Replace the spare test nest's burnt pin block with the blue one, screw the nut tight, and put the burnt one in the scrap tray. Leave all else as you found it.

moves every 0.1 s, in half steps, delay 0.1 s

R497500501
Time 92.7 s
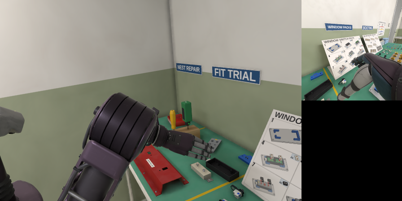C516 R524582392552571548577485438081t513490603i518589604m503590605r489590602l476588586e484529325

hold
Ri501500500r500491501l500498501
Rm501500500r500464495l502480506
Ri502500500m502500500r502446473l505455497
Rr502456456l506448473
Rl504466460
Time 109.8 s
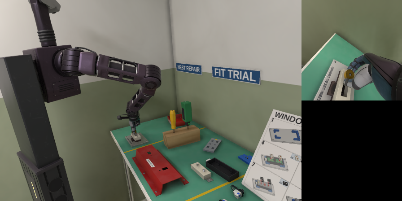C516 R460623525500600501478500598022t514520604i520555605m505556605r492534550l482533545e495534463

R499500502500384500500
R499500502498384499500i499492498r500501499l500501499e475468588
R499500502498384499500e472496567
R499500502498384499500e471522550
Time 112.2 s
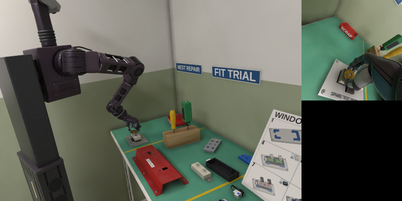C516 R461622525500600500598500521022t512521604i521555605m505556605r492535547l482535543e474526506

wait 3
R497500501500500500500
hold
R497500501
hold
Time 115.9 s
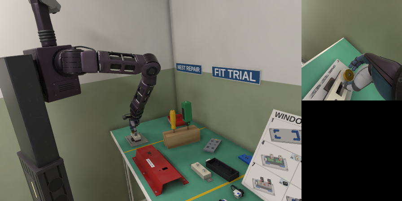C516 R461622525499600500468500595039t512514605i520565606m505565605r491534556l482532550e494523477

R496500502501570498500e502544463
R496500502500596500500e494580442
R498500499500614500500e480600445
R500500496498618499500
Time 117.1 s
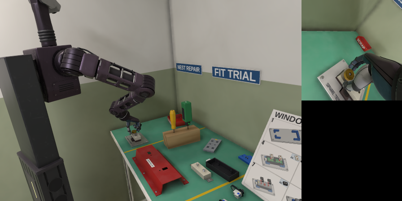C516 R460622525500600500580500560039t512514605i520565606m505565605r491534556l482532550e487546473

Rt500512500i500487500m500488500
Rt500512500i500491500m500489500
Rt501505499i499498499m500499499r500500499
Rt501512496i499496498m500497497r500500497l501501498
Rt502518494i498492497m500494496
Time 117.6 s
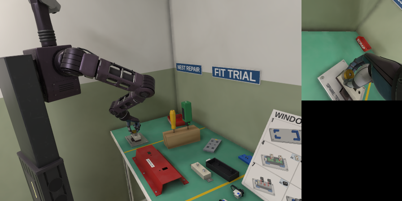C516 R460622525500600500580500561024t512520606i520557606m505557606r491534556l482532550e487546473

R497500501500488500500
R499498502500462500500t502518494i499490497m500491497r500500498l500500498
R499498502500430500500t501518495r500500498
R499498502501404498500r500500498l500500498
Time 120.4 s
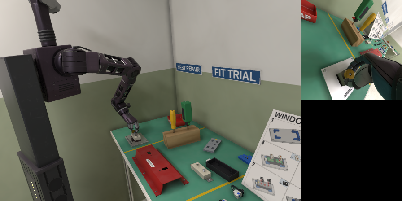C516 R460622525499600500582500442022t513522605i521556605m506557606r492536547l482535543e470527510

R497498501500390500500e523494482
R497498501502406501500m499491496e535504467
R497498501502434501500e534510465
R497498501503466499500
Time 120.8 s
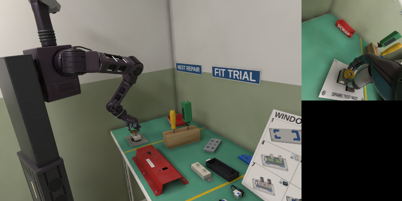C516 R460622525500600499599500515022t512522605i521556605m505557606r492536547l482535543e474526506

hold
hold
hold
hold
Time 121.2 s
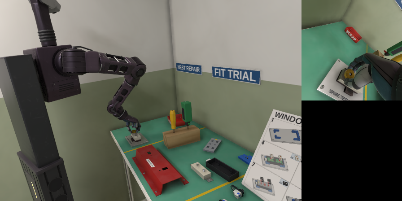C516 R460622525500600500596500529022t513522605i521556605m504556605r492536547l482535543e477527504

R497498501500502500500t501510498i499495499m500495499
R497498501500508500500t500501500i500499500m500499500
R497498501500530500500t500498500i500502500m500502500
R497500501500558500500t500496500i500504500m500504500
R497500501498588499500t501493500i500508500m500507500r500500501l500500501e479514515
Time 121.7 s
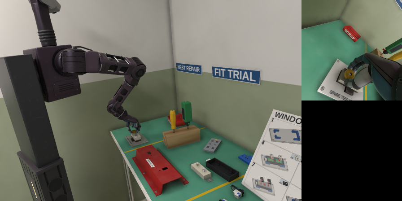C516 R460622525500600500598500521025t512520605i521557606m504558606r492536547l482535543e477527503

R497500501498608499500m500507500l500498502e473504524
R497498501500618500500i499504500m501504500r500498505l501497503e473502524
R497498501500620500500t500499500r500499503l500499503e482508514
R499498502500618500500l500500503e493506503
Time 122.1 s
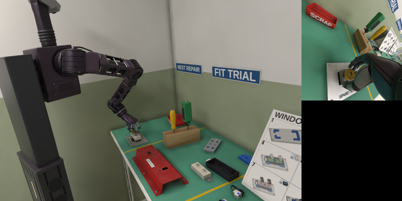C516 R460622525500600500588500453039t513514605i521565606m505565606r492535549l482533545e472530507

R500500500499618502500r500500502l500500502e500514496
R498500499499616502500
R498498499500618500500l500500501
R498498499500618500500r500500502l500500501
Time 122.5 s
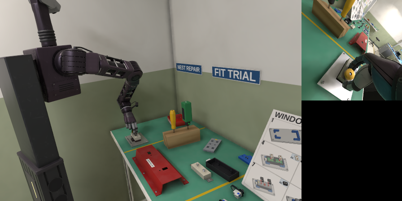C516 R460622525500600500525500403039t513514605i520565606m505565606r492534552l482533548e472532506

R498500499500616500500l501500501
R498500499499616502500r500500502l501500501e538510451
R500500500500618500500l501500501
R498500499502618501500l500500501
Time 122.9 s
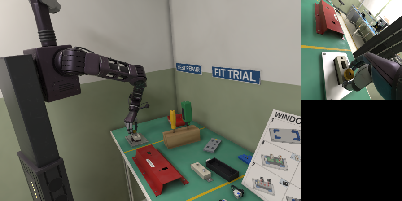C516 R460622525500600500445500416039t513514605i520565606m505565606r492534554l482533549e478536498

R498500499502616501500
R499498497502616501500
R498498499500618500500
R497498498500618500500
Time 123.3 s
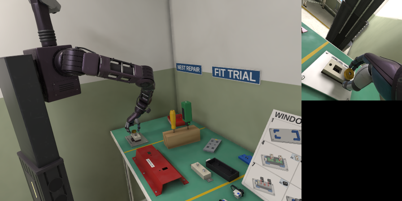C516 R461622525500600500401500484039t513514605i520565606m505565606r492534555l482533550e488536482

R496498500503616499500e532470437
R494498499503612499500
R490498501503608502500
R493496500503586502500e500442545
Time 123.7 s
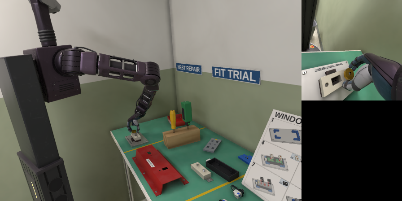C516 R461622525501600499421501562039t513514605i520565606m505565606r492534555l482533550e495530471

R500496500502562501500e497470527
R502500497498548499500e500498500
R499500497498544499500
R498500499499542497500e501512491
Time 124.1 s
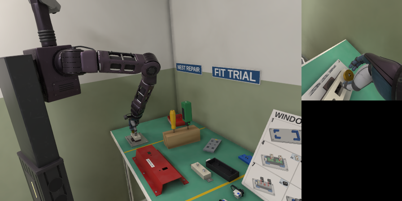C516 R460622525499600500460499592039t513514605i520565606m505565606r492534555l482533550e494523477

R494500501501552498500e502526478
R494500501502580501500e500558455
R497498501502604501500e490588440
R500500496498618499500e475606446
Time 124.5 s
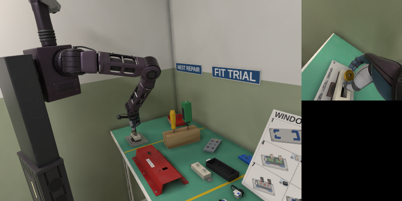C516 R460622526500600501500499600039t513514605i520565606m505565606r492534555l482533550e495528473

R500500496498612499500
R497500498500594500500e465566511
R496500502501570498500e478516554
R498500503501538498500e489490555
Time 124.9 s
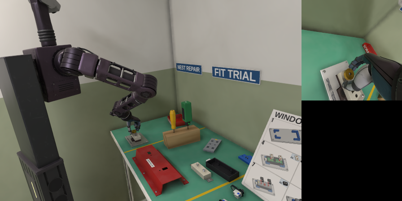C516 R460622525499600499568501573039t513514605i520565606m505565606r492534555l482533550e489546467

R501498506501514498500
hold
hold
Rt500503500i500497500m500497500
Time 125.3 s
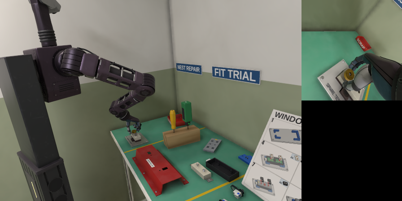C516 R460622525500600500580501560039t513514605i520565606m505565606r492534555l482533550e488544474

Rt500513500i500488500m500487500
Ri500488500
Rt500505499i500498499m500498499
R497500501t501510497i499497499m500498498r500500499l500500499
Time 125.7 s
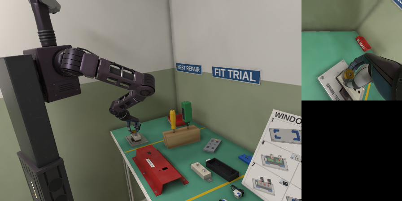C516 R460622525500600500580500560025t513520605i520557606m505557606r492534555l482533550e488544474

Rt502517494i499494497m499494496r500500497l501500498
Rt502518495i499491498m499492497
R499498502501480498500t502518495i499490498m500491497l501500498
R499498502501450498500r500500498l500500498
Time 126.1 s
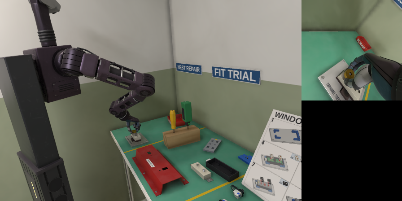C516 R460622525500600500580500560023t513522604i520558605m505557605r492534553l483533548e488544474

R499498502500420500500r500500498l500500498e528468459
R499498502500396500500r500500498l500500498
R499498502500386500500
R496498502500382500500t501519494r500500498l500501498
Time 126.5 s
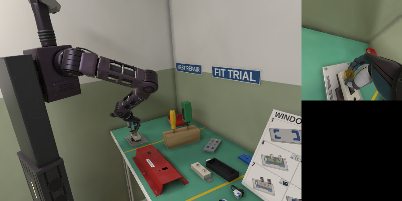C516 R460622525500600500541500591023t513521605i520557605m505556605r492534551l482533546e492538468

R496498502500380500500
R496498502499378502500
R496498502499380502500t500519495m500493498r500501498l500501499
R496498502499380502500
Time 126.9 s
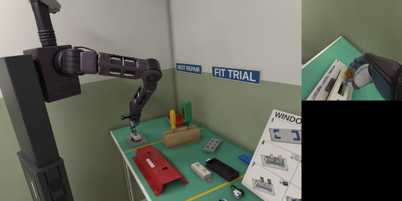C516 R460622525501600500461500592023t513521604i520557605m505556605r492534549l482534544e495527470

R496498502500382500500e479498556
R496498502500380500500e476522542
R497498501498380499500i499493498m500495498r499501499l500501499e472542537
R497498501498382499500e466546540
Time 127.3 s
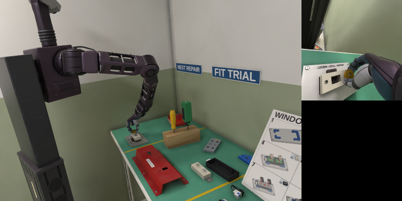C516 R460622525500600501405499532023t513521605i520556605m505556605r492535547l482535543e492525481

R497500501499382497500e458542552
R494500501499382497500t500518494i499491497m499493497
R494500501498380499500
R494498501498378499500
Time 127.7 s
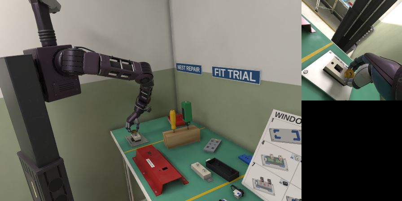C516 R460622525500600501412500453023t513522605i520557606m505557605r491536547l482536542e484533491

R494498501500380500500
R496498500500380500500
R496498500501382498500
R496498500501380498500
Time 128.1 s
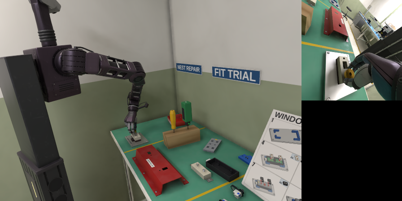C516 R460622525499600500476500403022t513522604i520557605m504557605r491536547l482536542e475532503

R497498501498380499500
R497498501498382499500e482480522
R497498501501382498500e494484510
R498498499501382498500e503486502
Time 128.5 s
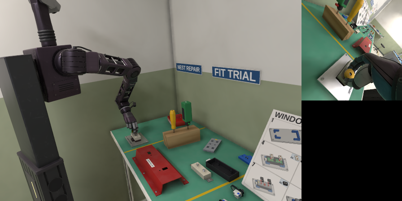C516 R460622525500600499557500418022t513522604i520557605m504557605r491536547l482536542e469528510

R498498499500382500500e509488496
R497498501500382500500e520490487
R497498501500396500500e530500474
R497498501503414499500t499517495e537508464
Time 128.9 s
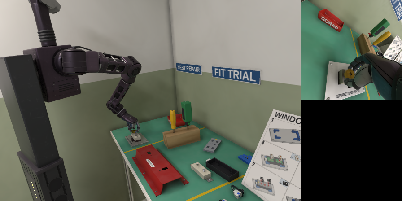C516 R460622525500600499599500487022t513522604i520557605m504557605r491536547l482536542e471525509

R497498501503444499500e531506470
R497498501502474501500
R497498501500494500500
hold
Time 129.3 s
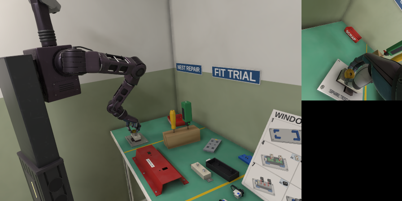C516 R460622525500600500596500530022t512522604i520557605m504557605r491536547l482536542e477526504

hold
hold
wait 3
R498496499500502500500t501511497i499494498m501495498
R498496499500508500500t500503500i500499500m500499500
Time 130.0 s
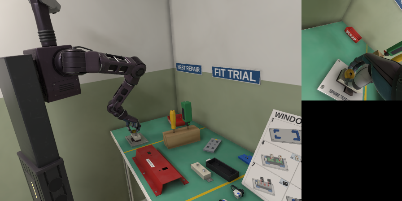C516 R460622525500600500596500529022t512522604i520557605m504557605r491536547l482536542e477526504

R497498501500530500500t500498500i500501500m500501500
R497498501500558500500t500497500i500503500m499503500
R497498501500588500500t500493500i500507500m500506500r500500501l500500501e478512517
R500498500498608499500t501493500i500507500m500507500r500500503l500499503e473504524
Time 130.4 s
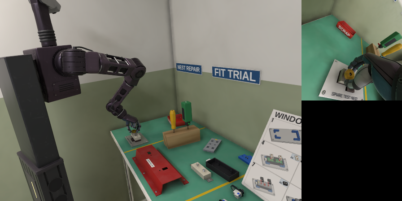C516 R460622525500600500600500502028t512519605i520560605m504560605r491536547l482536542e476528504

R497500501498616499500t501495500i500504500m501504500r500497504l501497503e475504522
R497500501500618500500t501498500r500498505l500499503e483510513
R497498501500618500500r500499502l501498503e494508501
R498498499500618500500r500500502e501512494
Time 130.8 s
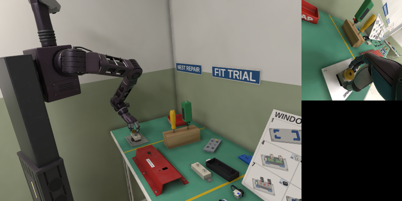C516 R460622525500600500570500429039t512513605i521565605m505565605r491533551l482534546e472529507

R498500499499618502500t500501500r500500502l501499502
R498500499499618502500
R498500499500618500500r500500502l500500501
R498500499500618500500r500500502l500500501e533514459
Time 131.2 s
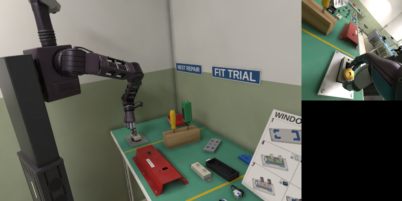C516 R460622525500600500494500400039t513514605i520565605m505565605r491533553l482532548e473533504

R498500499500616500500l500500501
R500498500502616501500
R500498500502616501500
R498498499502616501500l500500501
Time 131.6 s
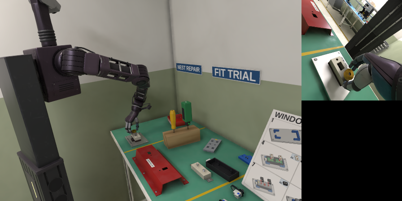C516 R460622525500600500422500437038t513514605i521565605m505565605r491533555l482532549e481536494

R498500499500618500500
R498498499500618500500
R497498498502618501500e539480418
R497498498503616499500
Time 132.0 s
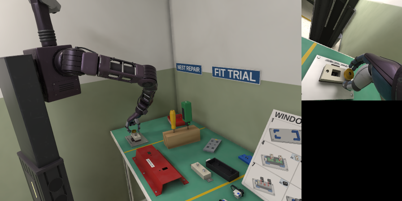C516 R461622525500600499401500515038t513514605i520565605m505565605r491533555l482532550e490535478

R496500500503612499500
R490498501502608501500
R493494500503584502500e500440545
R498496499502560501500e499472521
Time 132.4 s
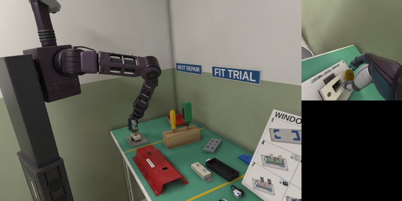C516 R460622525499600500440500580038t513514605i521565605m505565605r491533555l482532550e495526474

R500502496498542499500e501498498
R500500496498536499500
R498498499501536498500e500506496
R496498502501536498500
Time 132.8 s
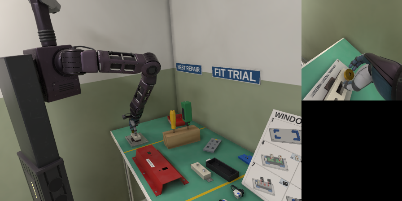C516 R461621525500600500467500594038t513514605i520565605m505565605r491533555l482532550e495522477

R494500501500550500500e503530473
R494500501500580500500e499562452
R498500499500606500500e490594437
R500500496500616500500
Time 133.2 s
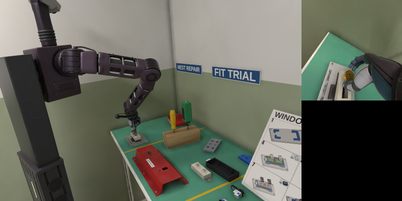C516 R460621526500600500512500599038t513514605i520565605m505565605r491533555l482532550e495528472

R500500496500610500500
R496500500501594498500e466556524
R495500504501568498500e476514553
R497498505501534498500
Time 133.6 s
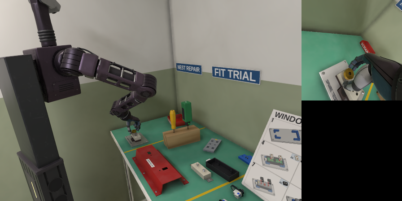C516 R460622524499600500574501568038t513514605i520565605m505565605r491533555l482532550e489544469

hold
hold
Re500496507
hold
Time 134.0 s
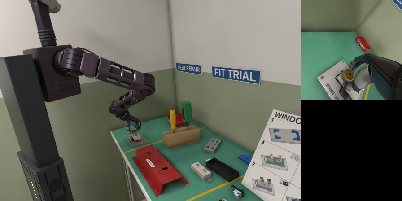C516 R460621525500600500580500561038t513514605i521565605m505565605r491533555l482532550e488544474

hold
hold
hold
R500500500t500511500i499489500m500489500
Rt500512500i499488500m500488500
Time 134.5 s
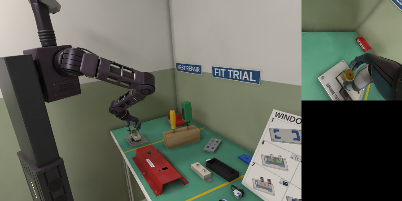C516 R460621525500600500579500561038t513514605i520565605m505565605r491533555l482532550e488543475

Rt500511500i500489500m500489500
R498500499t501504499i500500499m500500499l501501499
R498502499t501512496i499498498m500498497r500501498l501501498
Rt502518494i498494498m500494496r500500497
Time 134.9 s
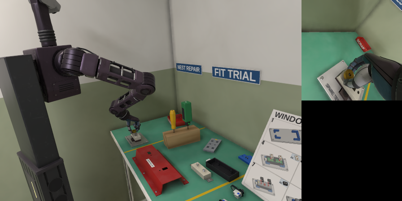C516 R460621525500600500579500561025t512520606i521557606m505557606r491533555l482532550e488543475

R499500502500488500500i499493498l500500498
R499498502500462500500t502517495i499491498m499491497r500500498l500500498
R499500502500430500500r500500498
R499500502500402500500t501517495r500500498l501500498e531460454
